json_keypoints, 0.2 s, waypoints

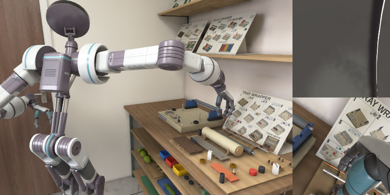R 309 -917 970, -9 11 -99, 59 -80 -14, 34, tips 21 31 153, 30 85 155, 6 85 154. L 154 340 845, -36 -28 -89, -25 95 -19, 93, tips 21 -1 153, 30 -115 154, 6 -115 154. Base. Camera -1045 -809 1397, 93 27 -24, 28 -96 -2
{"right": {"points": [319.1, -930.5, 1089.2, 292.8, -895.2, 974.4, 324.6, -938.3, 966.6], "thumb": [21.2, 30.6, 153.5], "index": [30.0, 85.0, 154.6], "middle": [5.7, 85.1, 154.5]}, "left": {"points": [197.8, 373.9, 951.4, 139.9, 393.9, 833.8, 168.5, 286.9, 855.7], "thumb": [21.5, -1.3, 153.1], "index": [29.8, -114.8, 154.5], "middle": [6.0, -114.5, 154.4]}, "base": [0.0, 0.0, 0.000]}

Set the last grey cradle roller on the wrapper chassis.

{"right": {"points": [224.9, -966.3, 1058.4, 195.0, -926.3, 946.0, 226.2, -968.3, 935.5], "thumb": [21.4, 30.4, 153.5]}, "left": {"points": [198.1, 373.8, 950.7, 140.2, 393.6, 833.2, 168.5, 287.1, 854.9], "thumb": [21.7, -1.6, 152.7], "index": [29.8, -114.6, 154.1], "middle": [5.9, -114.8, 154.4]}, "base": [0.1, 0.1, 0.000]}
